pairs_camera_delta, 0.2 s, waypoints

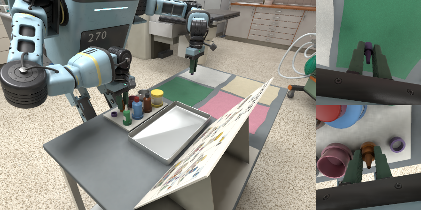R -148 1 791, -3 84 54, -63 40 -66, 21. L 183 -183 974, -2 84 54, -63 41 -66, 15. Base. Camera 472, 3 -84 -54

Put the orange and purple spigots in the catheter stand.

R: position x=+0 y=+1 z=+0 rotation rx=+0.3 ry=-0.2 rz=+0.3 grip=+14 | L: grip=-4
